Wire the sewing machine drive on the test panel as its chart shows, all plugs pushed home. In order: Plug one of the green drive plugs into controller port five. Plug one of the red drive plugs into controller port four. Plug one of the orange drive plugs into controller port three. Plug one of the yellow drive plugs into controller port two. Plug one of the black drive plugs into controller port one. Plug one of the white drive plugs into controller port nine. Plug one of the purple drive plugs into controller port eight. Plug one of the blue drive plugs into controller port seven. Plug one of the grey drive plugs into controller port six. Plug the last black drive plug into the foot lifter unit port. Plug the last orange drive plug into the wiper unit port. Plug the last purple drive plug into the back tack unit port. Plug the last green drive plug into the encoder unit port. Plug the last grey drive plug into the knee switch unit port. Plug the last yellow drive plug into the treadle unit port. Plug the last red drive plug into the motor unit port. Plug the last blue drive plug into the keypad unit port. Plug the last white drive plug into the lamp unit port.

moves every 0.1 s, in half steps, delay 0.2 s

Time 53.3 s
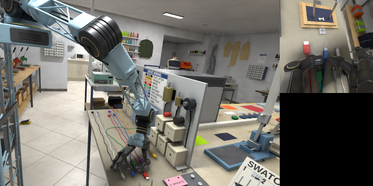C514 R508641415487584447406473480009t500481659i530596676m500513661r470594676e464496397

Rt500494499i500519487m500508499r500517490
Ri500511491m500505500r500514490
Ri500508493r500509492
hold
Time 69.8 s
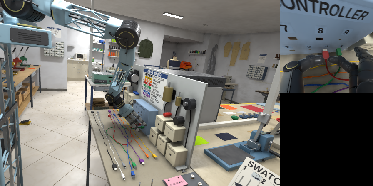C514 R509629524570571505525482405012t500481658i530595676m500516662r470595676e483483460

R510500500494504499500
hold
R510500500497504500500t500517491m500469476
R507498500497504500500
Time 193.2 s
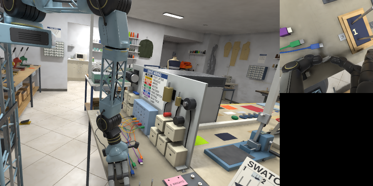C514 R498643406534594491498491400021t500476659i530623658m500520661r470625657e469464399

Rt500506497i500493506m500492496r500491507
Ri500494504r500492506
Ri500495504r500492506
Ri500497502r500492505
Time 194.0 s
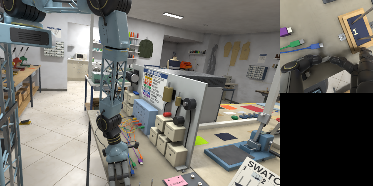C514 R498643406534594491498491400021t500476658i530608670m500519660r470607670e469464399

R500480500492500496500i500497502r500494503
R501476502491500497500i500496502r500496502
R500478503491500497500
R498482501493500497500i500498501r500496502
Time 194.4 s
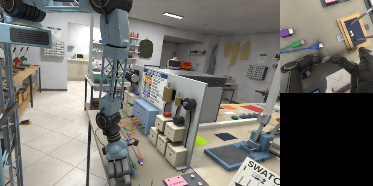C514 R498640405536592487498487401021t500476658i530606671m500519660r470600674e470462400

Ri500497501
R500496500497500500500
hold
Ri500496502r500499500
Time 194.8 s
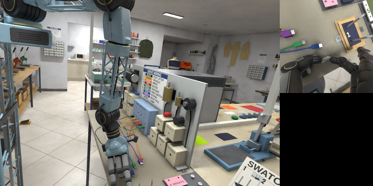C514 R498637406537591484498484401021t500476658i530602673m500519660r470597676e472459404

Ri500495502
R501500502500498500500
R502500506500494500500
R504500512500488500500
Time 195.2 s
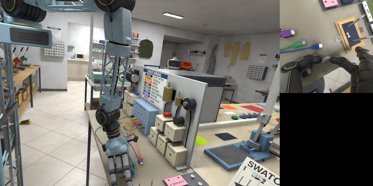C514 R498637406537591483498483401021t500476658i530597675m500519660r470595676e472459406

R504500517498482501500
R505500521498478501500
R507500524498474501500
R507500527498472501500
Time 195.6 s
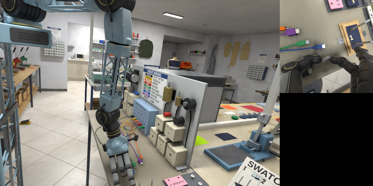C514 R499638408538591486508482402021t500476658i530595676m500519660r470595676e473459406

R507498527497470500500
R508498529499472498500
R508500529499472498500
R509500528498472501500
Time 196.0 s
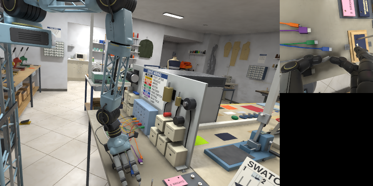C514 R500637414540591492527480406021t500476658i530595676m500519660r470595676e473459408

R509500528498470501500
R509500528497470500500
R505500528499472498500
R507500527499472498500
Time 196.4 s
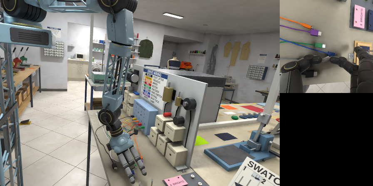C514 R502638420541591499545479413021t500476658i530595676m500519660r470595676e474459409

R508500529500472500500
R508500529497470500500
R508498529497470500500
R509498528497472500500
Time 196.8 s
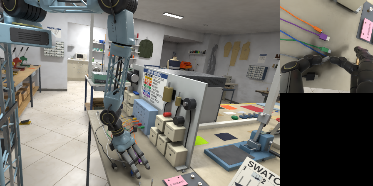C514 R504638425541591507561478424021t500476658i530595676m500519660r470595676e474460410

R508500526499472498500e503500508
R508500526499472498500e503502508
R508500529499470498500e500500500
R509498528499472498500
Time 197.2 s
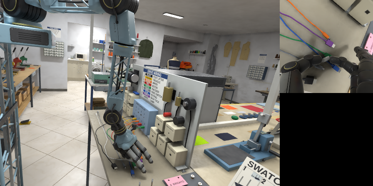C514 R505638431540591513575476439021t500476658i530595676m500519660r470595676e475459413

R507500524500474500500
R505506518500480500500
R505516514500486500500
R501522509499492498500
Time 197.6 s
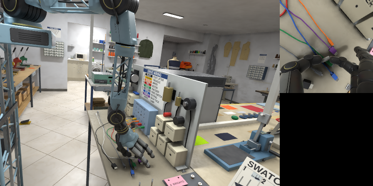C514 R507638436537591519586475455021t500476658i530595676m500519660r470595676e475460413

R501522504
R498516501
R500508500
hold
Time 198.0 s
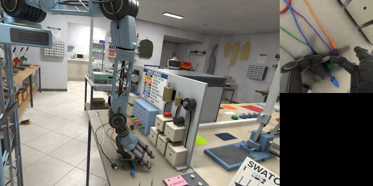C514 R507642438536591521588474459021t500476658i530595676m500519660r470595676e476464413

hold
hold
R500500500
hold
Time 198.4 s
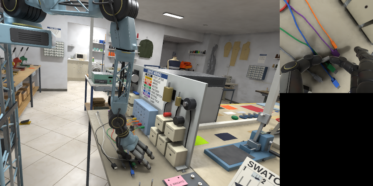C514 R507642438537591521587474459021t500476658i530595676m500519660r470595676e476465413

Rt500505498i500499500r500499500
Rt500502499i500499500m500496498
Rt500499500i500501500m500501500r500501500
Ri500501500r500501500
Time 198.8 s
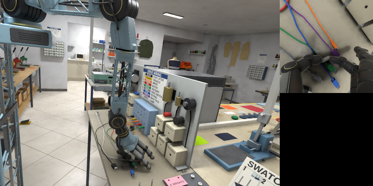C514 R507642438537591521587474459021t500476658i530594676m500519660r470595676e476465413

hold
Rt500498500m500502500
Rt500498500m500502500
hold
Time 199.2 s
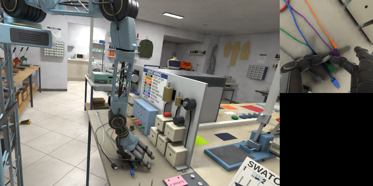C514 R507642438537591521587474459022t500475658i530595676m500520660r470596676e476465413

hold
Ri500503498m500501500r500503498
Rt500501500i500516491m500501500r500516491
Ri500517491r500517490
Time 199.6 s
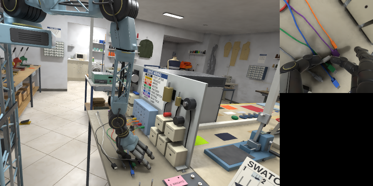C514 R507642438537591521587474459025t500474658i530595676m500522660r470596676e476465413

Ri500516490r500516490
R500488500i500514490r500514490
R500474500i500512491r500511492
R500464500i500509493r500509493
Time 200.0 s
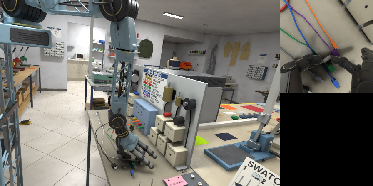C514 R507642438537591521587474459025t500474658i530613666m500523660r470613666e476465413

R500466500i500505496r500505496
R498478501
Ri500503497
Ri500502498r500501499
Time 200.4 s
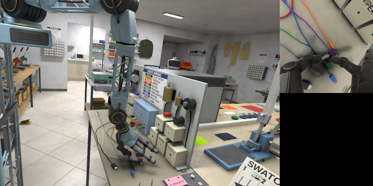C514 R507636438537591520587474459025t500474658i530622659m500523660r470623658e476459413

hold
Ri500503497
Ri500503497
hold
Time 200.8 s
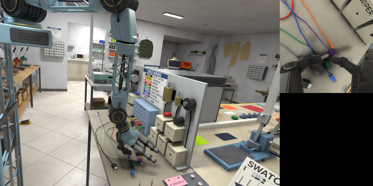C514 R507635438537591521587474459025t500474658i530622659m500523660r470625657e475458413

hold
R496486498502504499500i500502498m500499499
R491472497504512499500t500501500i500504497m500499500
R484456494506520498500
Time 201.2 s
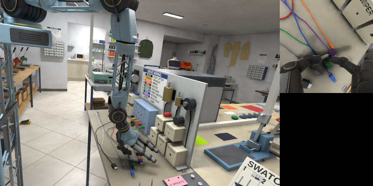C514 R507635438537591521587474459025t500474658i530622659m500523660r470625657e475458413

R481450494509526496500i500503497
R482450495510532493500i500501499
R485456496510536493500
R488468501509538492500
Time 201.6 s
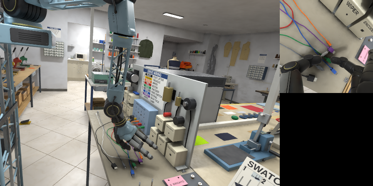C514 R504627437542589519580475445024t500475658i530625656m500522660r470625657e474451411

R494480502510538490500
R497492502509536489500
R501498502508538490500
R502500506506538488500e507522507
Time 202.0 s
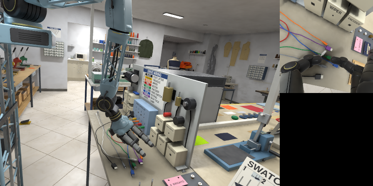C514 R502621437551585513561475425024t500475658i530625657m500522660r470625657e472448408

R500500507506538488500
R500500507505536487500
R501500504504536488500
R501500504504538488500
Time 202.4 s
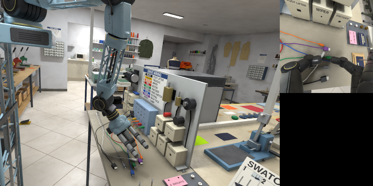C514 R503620437559581503537476410024t500475658i530625657m500522660r470625657e473452408

R500500507502538486500
R500500507501538487500
R500500507501538487500
R505504507500538486500
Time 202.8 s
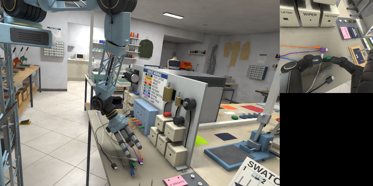C514 R503620438565575488510476403024t500475658i530625657m500522660r470625657e474459409

R502512506498536487500
R502524506495536486500
R499538506495536486500
R496550505496534488500
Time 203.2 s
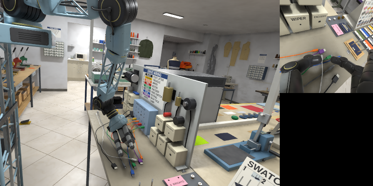C514 R504621439566570471483477404024t500475658i530625657m500522660r470625657e475467411

R496552505498528490500
R497544502497520492500
R500530503497514495500
R500514503
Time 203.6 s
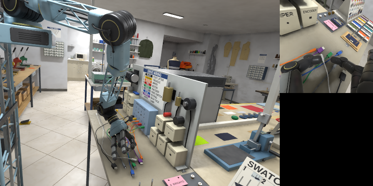C514 R503631439563564456461477411024t500475658i530625657m500522660r470625657e475483416

hold
hold
hold
R503506498502496499500
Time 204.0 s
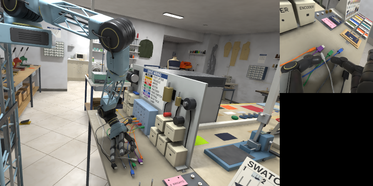C514 R503633439562562452456477413024t500475658i530625657m500522660r470625657e475489418

R508512494506490498500
R510518490508486497500
R511520492509484496500
R508526494509484496500
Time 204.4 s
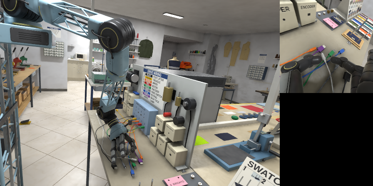C514 R504635439564563456460479411024t500475658i530625657m500522660r470625657e475490417

R507528495508486497500
R504528495
R502524499503496500500
R501516502
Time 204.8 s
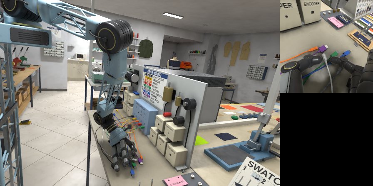C514 R506640438569563466469484406024t500475658i530625657m500522660r470625657e473491414

hold
hold
hold
R497498500t500503500m500496500
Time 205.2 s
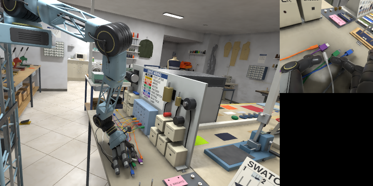C514 R506643438570564467469485406024t500475658i530625657m500522660r470625657e472494414

Rt500505500m500495500
R499498498m500495500
R500498500t500504500m500495500
Rt500503500m500495500
Rt500503500m500495500
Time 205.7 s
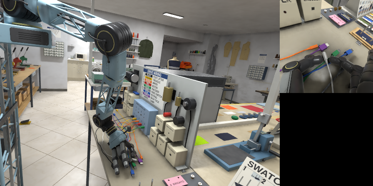C514 R506643438570564467469485406016t500479658i530625657m500518660r470625657e472494414

Rt500504500m500495500
Rt500504500m500495500
Rt500504500m500495500
R500498500t500502498i500499501m500494497r500499501
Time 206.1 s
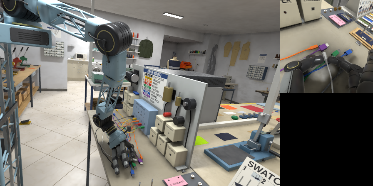C514 R506643438570564467469485406007t500482658i530625657m500512660r470625657e472494414

R500492500t500509494i500494505m500484489r500494505
R500484500t500516489i500493506m500474480r500493506
R500474500t500518487i500493506m500472478r500493506
R500466500t500520487i500492506m500471479r500492506
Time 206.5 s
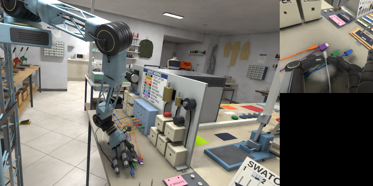C514 R506642438570564467470485406005t500483659i530624658m500511661r470624658e473493414

R500462500t500521486i500492506r500492506
R500464500i500492506m500472480r500492506
R500472500t500521485i500492505r500492505
R502478499i500492505r500492505
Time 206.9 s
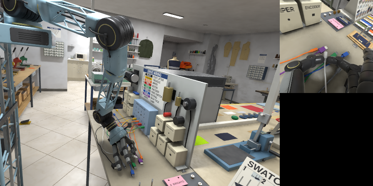C514 R506636438570564467470485406005t500482660i530614665m500510660r470614665e473487413

Ri500492505r500492505
Ri500492504r500492505
hold
hold
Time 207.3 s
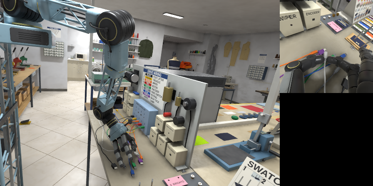C514 R506631438570564467470485406005t500482660i530605671m500510660r470605671e474483412

R502486506499494498500i500495502r500499500
R505470514500488497500
R510450525499478496500
R512438535499472496500m500472481r500498501
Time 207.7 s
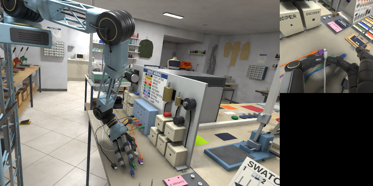C514 R506631438570564468471485406005t500482660i530598675m500510660r470599675e474483412

R514428544498466494500
R510426554498462494500
R506432569500460493500
R501444582500460493500
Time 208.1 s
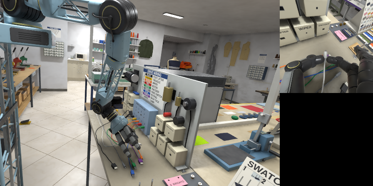C514 R508619445577561481488485402004t500482660i530595676m500510660r470598675e476472414

R493464595501462494500
R487478604501464494500
R483490612503468493500
R478496613503470493500
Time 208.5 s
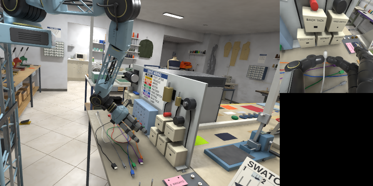C514 R508608461581558502514484402004t500482660i530595676m500510660r470597676e478462421

R477500611502470496500
R481500609502470496500
R485506605502474496500
R493512598502482496500
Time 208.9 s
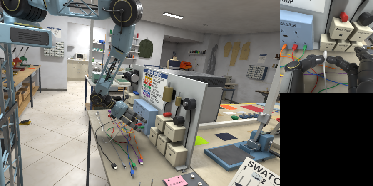C514 R504606484581555521534484407004t500482660i530595676m500510661r470597676e481464432

R505520587502490499500
R514526576t500521484r500499500
R522532563501504502500
R527530552498508501500
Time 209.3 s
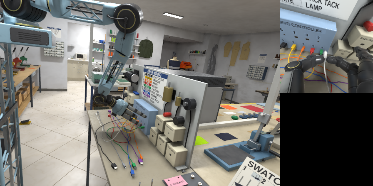C514 R503608504579553532546484413004t500482660i530595676m500510661r470597676e483468443

R528520537498506501500m500473481r500498500
R523510523
R516502509
hold
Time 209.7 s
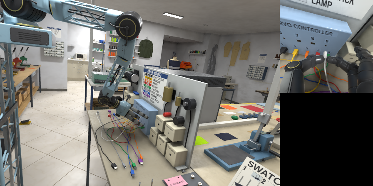C514 R508614515579553529543484411004t500482660i530595676m500510661r470595676e483474452

hold
hold
hold
hold
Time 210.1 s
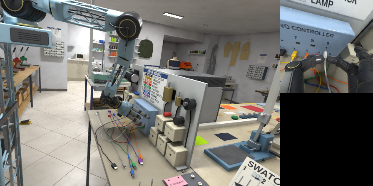C514 R510614516579553529543484411004t500482660i530595676m500510661r470594676e483474452

R499500496
hold
hold
hold
R505496504500504500500
